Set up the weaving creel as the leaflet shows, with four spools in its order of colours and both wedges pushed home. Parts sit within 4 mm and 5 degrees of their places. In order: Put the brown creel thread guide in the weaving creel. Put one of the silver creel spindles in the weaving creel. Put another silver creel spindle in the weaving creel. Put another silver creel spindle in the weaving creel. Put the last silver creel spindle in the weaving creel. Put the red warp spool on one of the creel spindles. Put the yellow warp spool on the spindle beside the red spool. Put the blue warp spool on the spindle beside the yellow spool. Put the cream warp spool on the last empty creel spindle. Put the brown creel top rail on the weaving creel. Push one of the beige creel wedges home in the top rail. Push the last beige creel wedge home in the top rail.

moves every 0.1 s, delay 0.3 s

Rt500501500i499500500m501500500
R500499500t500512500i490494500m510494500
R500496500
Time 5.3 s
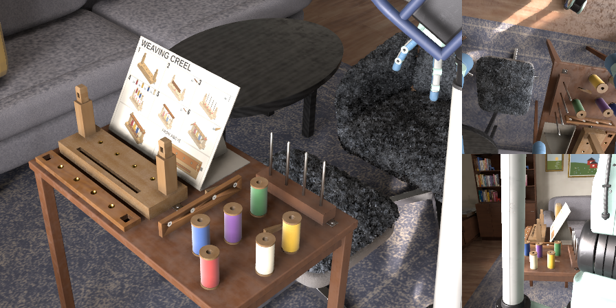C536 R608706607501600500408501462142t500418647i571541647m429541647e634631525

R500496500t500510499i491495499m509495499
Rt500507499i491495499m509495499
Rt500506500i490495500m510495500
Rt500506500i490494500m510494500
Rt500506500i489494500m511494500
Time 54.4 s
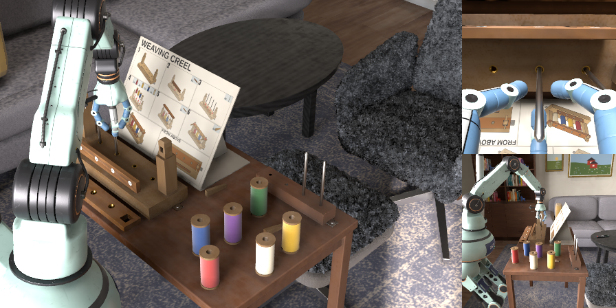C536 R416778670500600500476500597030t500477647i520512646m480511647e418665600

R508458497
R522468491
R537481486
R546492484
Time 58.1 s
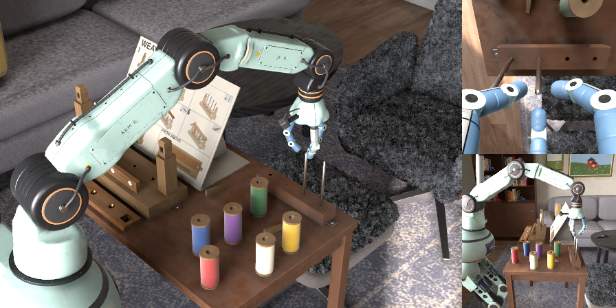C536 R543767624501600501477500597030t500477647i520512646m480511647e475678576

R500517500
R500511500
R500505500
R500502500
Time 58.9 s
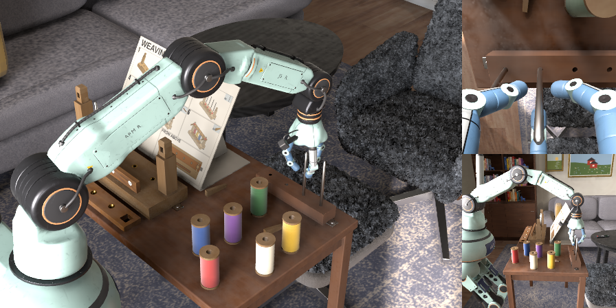C536 R543781624501600501477500597030t500477647i520512646m480511647e478684577

Rt500509501i494496501m506497501
Rt500509499i493496500m507496499
Ri492496499m507495498
Rt500504499m506496499
Ri495497499m504498499
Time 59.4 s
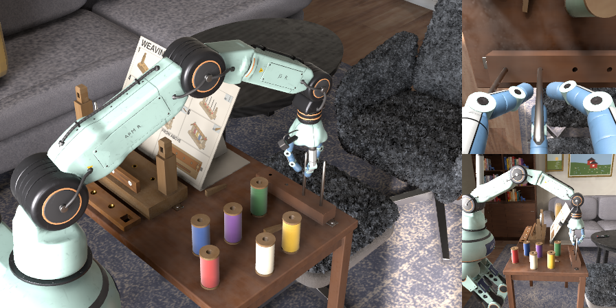C536 R543781624501600501477500597017t500485648i515508648m486509648e478684577

Rt500501500i493496498m507497499
Rt500503499i491495496m509496497
Ri488495495m511496496
Rt500505498i487495493m513496494
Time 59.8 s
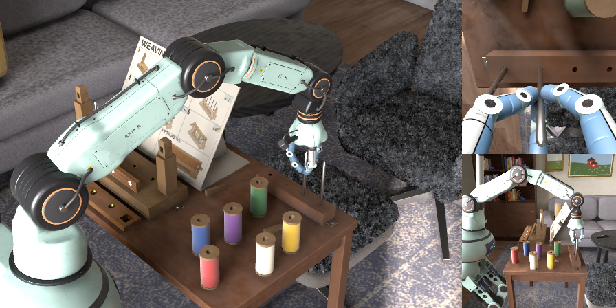C536 R543781624501600501477500597005t500491647i510505648m490505648e478684577

Rt500506497i486496493m512497494
R500499500t500507496i486497493m511499494
R500493500
R500485500
R500479500
R499475499
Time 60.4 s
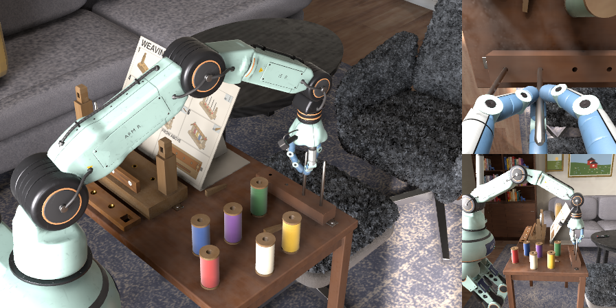C536 R543780624501600501477500597003t500491647i509504648m491504648e478684577

R497468500
R493462502
R482461505
R470465508
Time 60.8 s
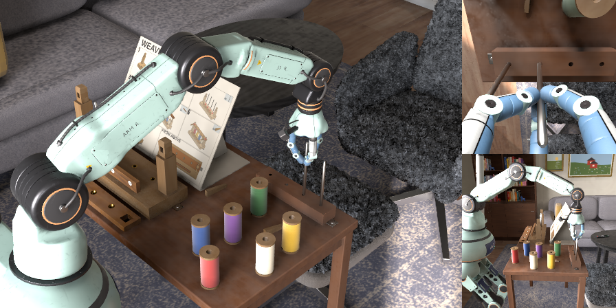C536 R543772624501600501477499597003t500493646i508505648m491506648e476680576

R459476510
R453488512
R451496513
R450499513
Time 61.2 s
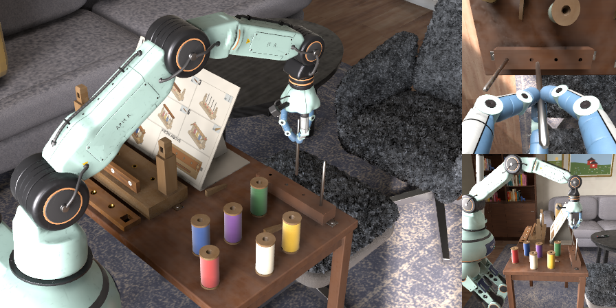C536 R536756626501600501477499597003t500493646i508505648m491506648e469669574

R449500513
R450499513
R450499513
R449500514
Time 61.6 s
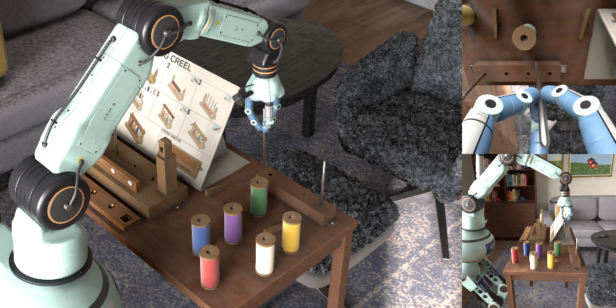C536 R514753631502600501477500597003t500493646i508505648m491506648e456657574

R450500513
R450500513
R450500513
R450500513
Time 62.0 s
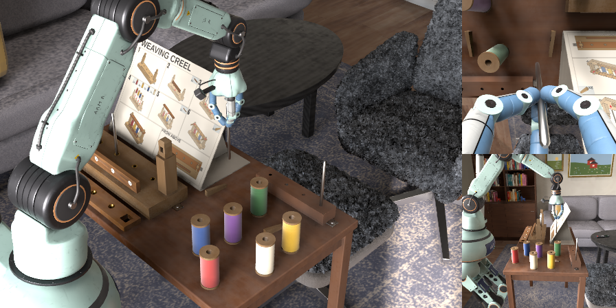C536 R491753637502600501477500597003t500493646i508505648m491506648e445651574

R451499513
R450500513
R449500514
R449501514499500501500
